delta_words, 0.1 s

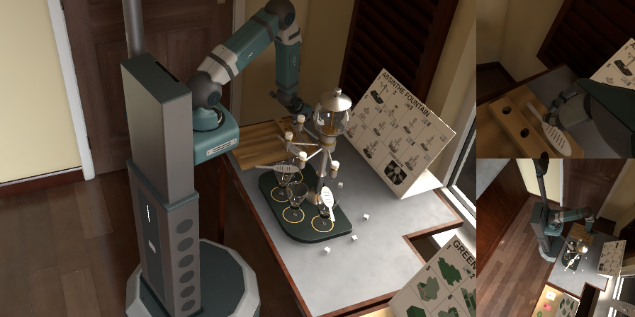R 291 1362 1702, -6 99 8, 83 0 55, 0, tips 22 36 124, 21 57 126, 6 35 76. Base. Camera 1415, 2 67 74, 100 -4 0

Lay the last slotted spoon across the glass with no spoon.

R down 15 tipaway 0t500500500i500499499m500500499
